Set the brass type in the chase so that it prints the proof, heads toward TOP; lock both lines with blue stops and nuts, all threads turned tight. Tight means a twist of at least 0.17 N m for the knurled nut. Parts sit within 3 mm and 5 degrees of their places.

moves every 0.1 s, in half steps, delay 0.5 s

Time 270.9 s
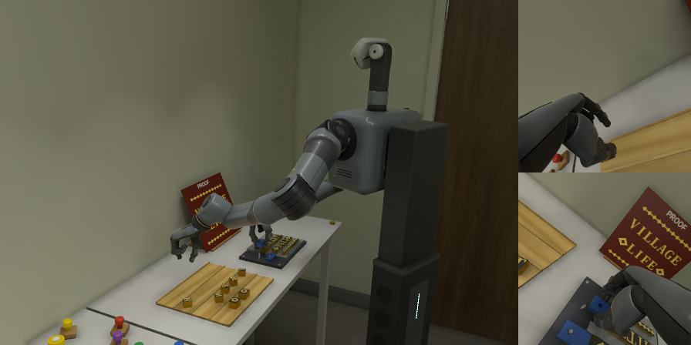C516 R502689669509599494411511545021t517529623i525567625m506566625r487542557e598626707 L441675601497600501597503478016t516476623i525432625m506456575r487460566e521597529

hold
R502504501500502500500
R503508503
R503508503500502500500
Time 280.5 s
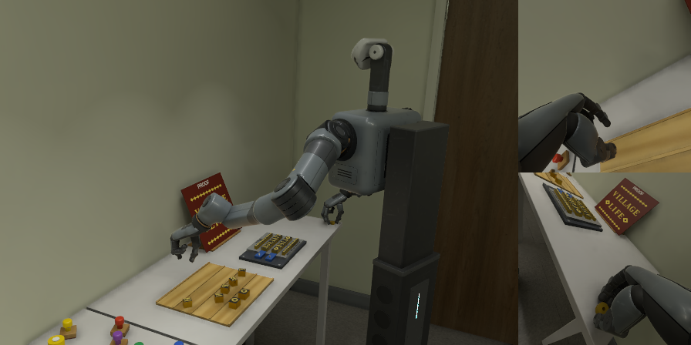C516 R586702763500600499400500493020t517527623i525564625m506563625r487540567e651583737 L441674601497600502597503478016t516476623i525432625m506456575r487460566e521597529

Rt500503500i500499500m500499500
Rt501508499i500498499m500497499r500500499
Rt501512498i500497498m500495498r500500497
hold
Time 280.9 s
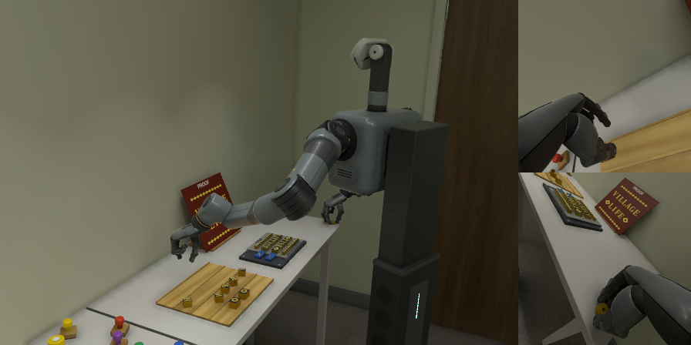C516 R586702763500600499400500493019t517525623i525559625m506563625r487540567e651583737 L441674601497600502597503478016t516476623i525432625m506456575r487460566e521597529

Rt501508498i500495498r500500497
Rr500500497
Rr500500497
Rr500500497
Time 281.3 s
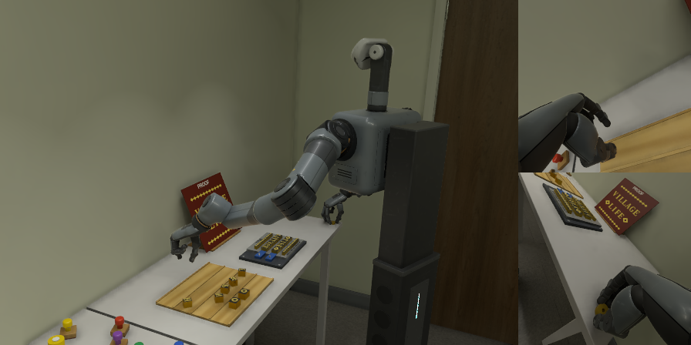C516 R586702763500600499400500493017t516527623i524558625m506562624r487540566e651583737 L441674601497600502597503478016t516476623i525432625m506456575r487460566e521597529

hold
R500498500t501509498i500494498m500496499r500500497
R500488500
R499472502r500501498
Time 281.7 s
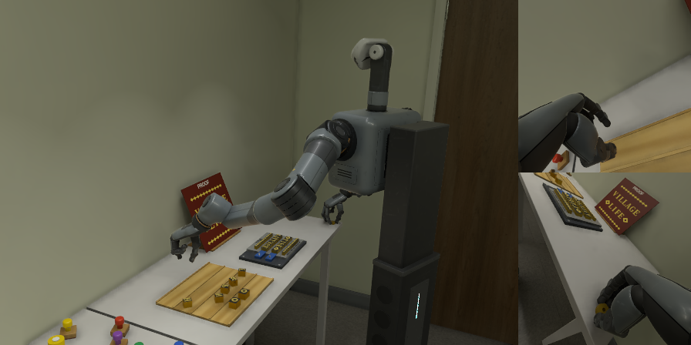C516 R586702763500600499400500493015t517528623i524558625m506561624r487540562e651583737 L441674601497600502597503478016t516476623i525432625m506456575r487460566e521597529

R494448495502496501500
R487432484500490500500
R469442459500482500500r500501499
R450462435500478500500
R440484419500478500500
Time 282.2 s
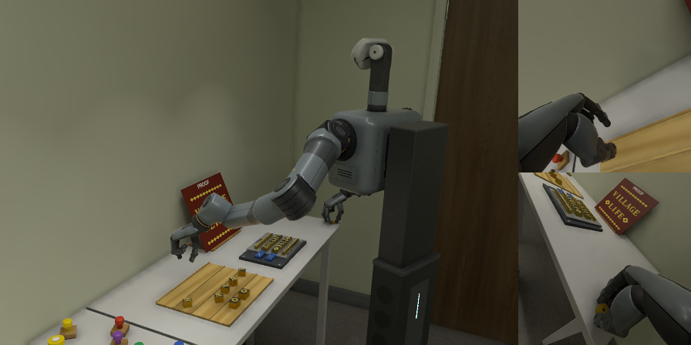C516 R586701763500600499400500493015t517528623i524558625m506561624r487540559e651582737 L441674601497600501597503478016t516476623i525432625m506456575r487460566e521597529

R436496415498476499500
R436500415498476499500
R437500413500476500500
R437500413499476502500
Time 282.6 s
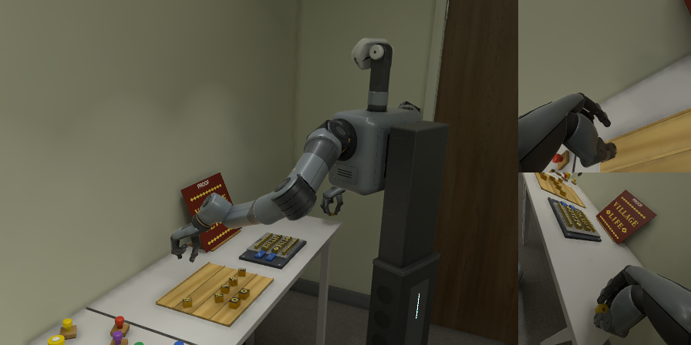C516 R583689759500600500401500486015t517528623i524558625m506561624r487541558e653572737 L441674601497600501597503478016t516476623i525432625m506456575r487460566e521597529

R437500413499478502500
R439500415500478500500
R437500416500476500500
R437500413500476500500
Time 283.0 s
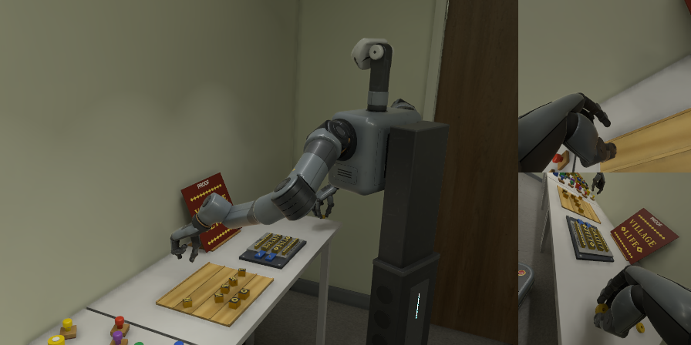C516 R570687741501600499405500469015t517528623i524558625m506561624r487542557e646571739 L441674601497600501597503478016t516476623i525432625m506456575r487460566e521597529

R436500415500478500500
R437500413499478502500
R437500413499476502500
R436498415499476502500
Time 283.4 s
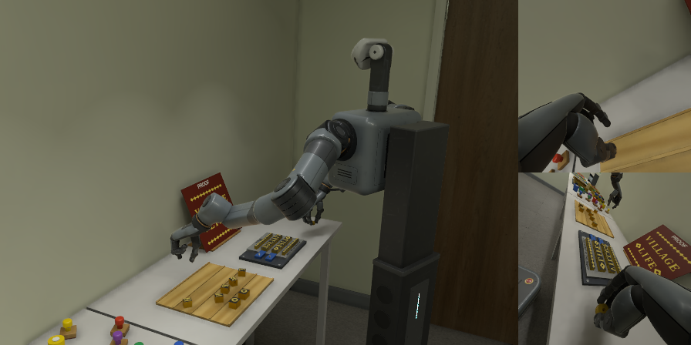C516 R557688722500600499412500453015t517528623i524558625m506561624r487542557e634573741 L441674601497600501597503478016t516476623i525432625m506456575r487460566e521597529

R436498415500476500500
R437500413502478501500
R439500415502478501500
R439498415499476502500
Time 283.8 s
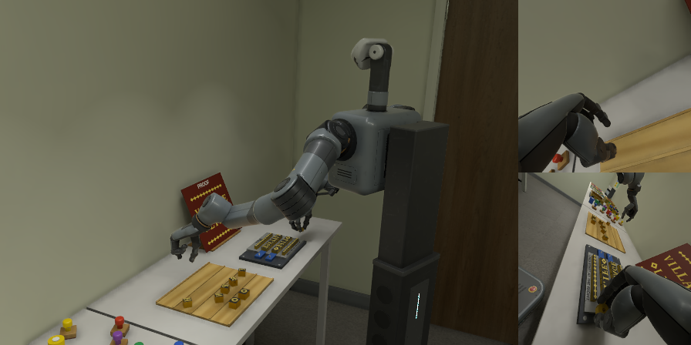C516 R543688703501600499421500438015t517528623i524558625m506561624r487542557e616575740 L441674601497600501597503478016t516476623i525432625m506456575r487460566e521597529

R437498416499476502500
R442506420500478500500
R450514429500482500500
R466522453499488502500
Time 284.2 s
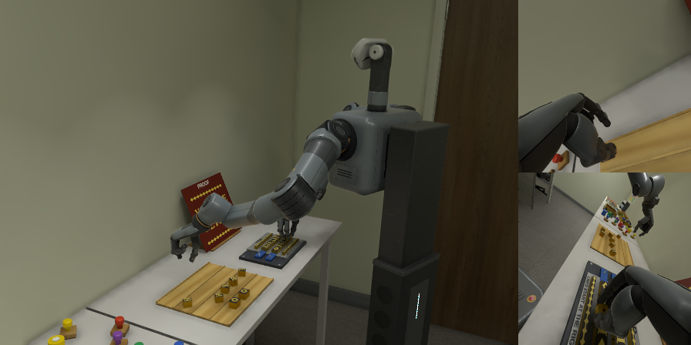C516 R530688684501600500433500425015t517528623i524558625m506561624r487542557e596576734 L441674601497600501597503478016t516476623i525432625m506456575r487460566e521597529

R484524479499492502500
R497516495
hold
hold
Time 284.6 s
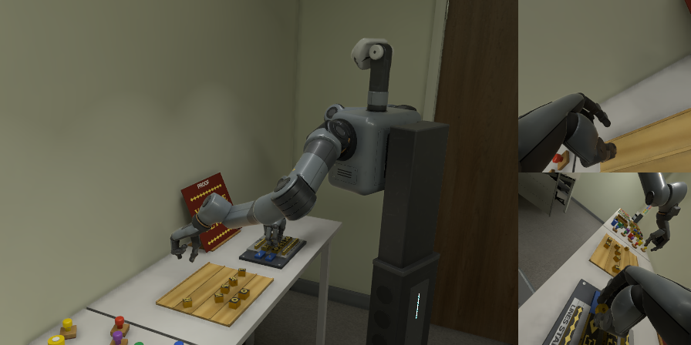C516 R517689666501600500448500415015t517528623i524558625m506561624r487542557e577576720 L441674601497600501597503478016t516476623i525432625m506456575r487460566e521597529

hold
hold
R503502497
R504506495501500498500
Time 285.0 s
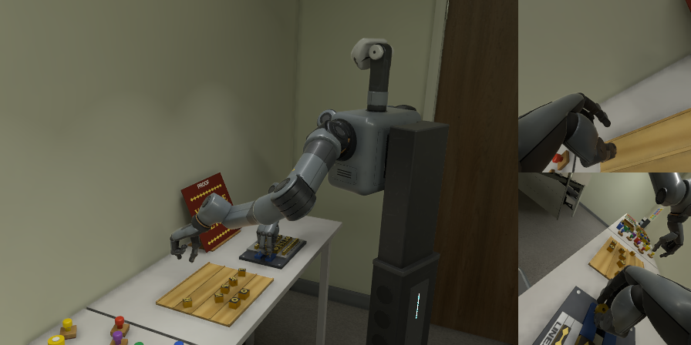C516 R512693660501600499454500411015t517528623i524558625m506561624r487542557e571580713 L441674601497600502597503478016t516476623i525432625m506456575r487460566e521597529

R503508497
R498510499
R500508500
R501508498
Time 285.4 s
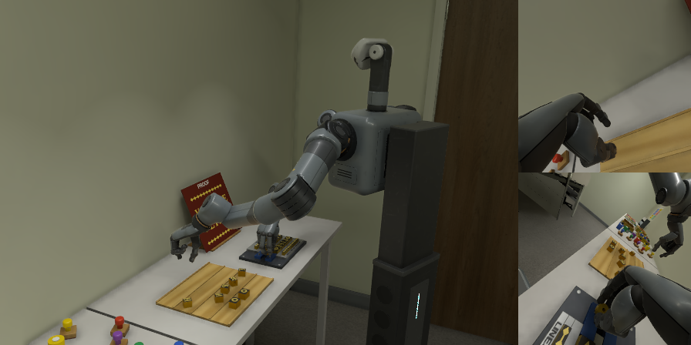C516 R512693660501600499453499412015t517528623i524558625m506561624r487542557e571580713 L441675601497600502597503478016t516476623i525432625m506456575r487460566e521597529

R500500500
Rt501510498i500496499r500501499
hold
hold
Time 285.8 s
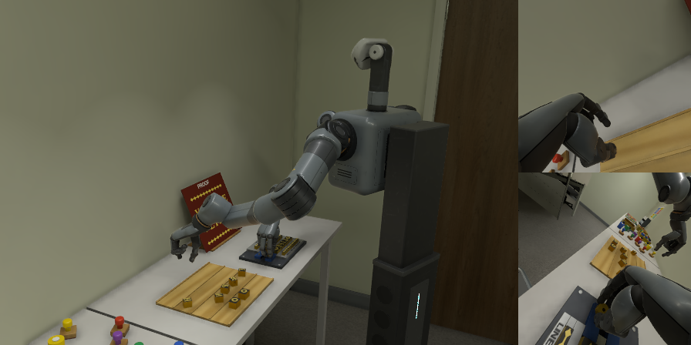C516 R512695659501600500453500412015t517528623i524558625m506561624r487542557e571581712 L441674601497600501597503478016t516476623i525432625m506456575r487460566e521597529

hold
R498496499
R498498499497526500500t501512497i500494498m500496498
R499504502495570503500
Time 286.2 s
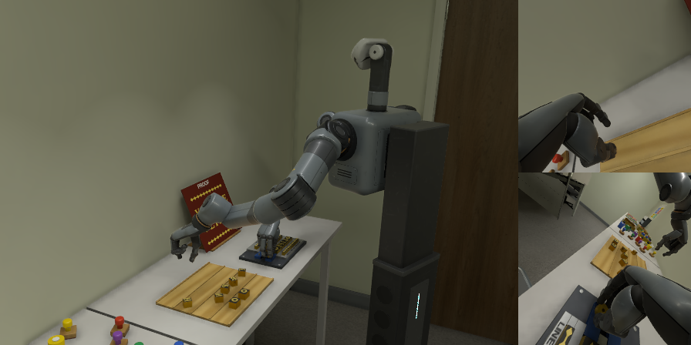C516 R512695659501600500453500412015t517527623i524557624m506560624r487542557e571582712 L441674602497600501597503478016t516476623i525432625m506456575r487460566e521597529

R500506503496600505500t500513497
R503502503499612502500e625644534
R503502503500614500500
R502502501503614500500e567618457
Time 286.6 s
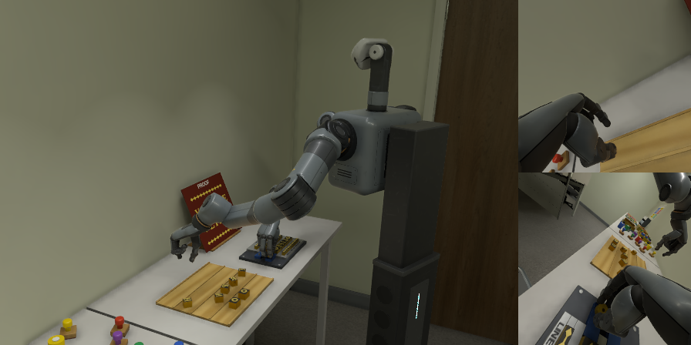C516 R512695659501600499452500412015t517527624i524557625m506560624r486543556e571582712 L441674601497600501597503478016t516476623i525432625m506456575r487460566e521597529

R502500501503614500500t503510498m500493498
R503500500503612500500e510586417
R504500498503612500500
R504500498503612500500e480560390
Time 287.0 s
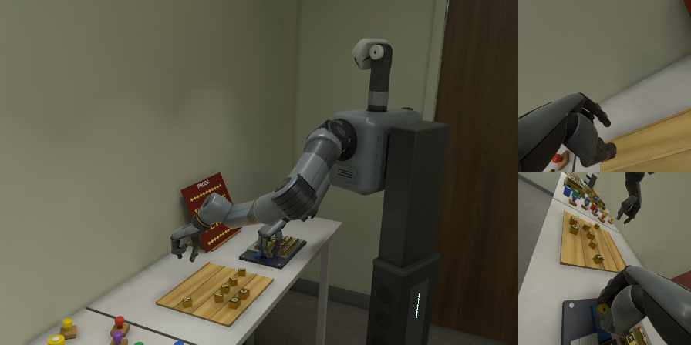C516 R512695659499600497406498466015t515529623i524558625m506562624r486543556e591602723 L441674602497600501597503478016t516476623i525432625m506456575r487460566e521597529

R505500497501612498500t501505499i500496499m500496499e465536389
R505500497501612498500t499500500i500499500m500500499e439504405
R507500495503588497500t499499500i500500499m500501500e439484436
R505498494503548497500t499497500i500500499m500501500e460484469
